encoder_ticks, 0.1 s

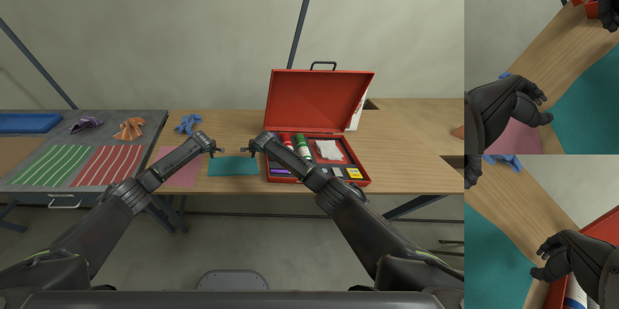R joints 51 19 -58 68 27 -59 41, 650 -99 49, 0 0 -100, 100 8 0, 25, tips 13 21 104, 18 58 105, 3 58 105, -11 58 102, -23 59 92. L joints 50 18 -58 68 26 -60 41, 648 98 48, 0 1 -100, -100 8 0, 24, tips 13 -21 105, 18 -57 105, 3 -57 105, -10 -58 102, -23 -60 92. Torso joints 767. Base. Head 0 49. Camera 133 0 635, 66 0 -75, 0 -100 0
2624,2260,1383,2819,2352,1373,2514,25,13,21,104,18,58,105,3,58,105,-11,58,102,-23,59,92,2618,2257,1387,2825,2341,1364,2514,24,13,-21,105,18,-57,105,3,-57,105,-10,-58,102,-23,-60,92,767,0,0,2048,2049,2603

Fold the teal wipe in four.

2627,2263,1377,2833,2389,1359,2472,25,13,20,104,18,58,105,3,58,105,-10,58,102,-23,59,92,2628,2268,1376,2828,2416,1374,2407,25,13,-20,105,18,-57,105,3,-58,105,-10,-58,102,-23,-60,92,767,0,0,2048,2050,2602
